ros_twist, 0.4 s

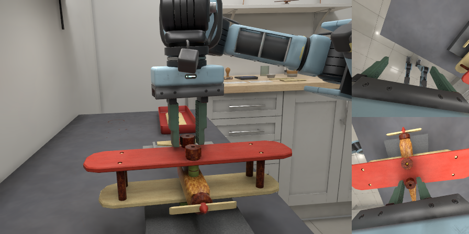R 532 -165 146, 0 -1 -100, 99 -15 1, 33. L 445 169 202, 0 0 -100, 0 -100 0, 110. Base. Camera 713 254 288, -35 -91 -22, -93 36 -3

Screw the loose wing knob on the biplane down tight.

right_twist: {linear: {x: 0.000, y: 0.001, z: 0.000}, angular: {x: -0.01, y: 0.01, z: 2.11}}
right_gripper: {position: 0.033}
left_twist: {linear: {x: 0.000, y: 0.000, z: 0.000}, angular: {x: 0.00, y: 0.00, z: 0.00}}
left_gripper: {position: 0.110}
cmd_vel: {linear: {x: 0.000, y: 0.000}, angular: {z: 0.000}}
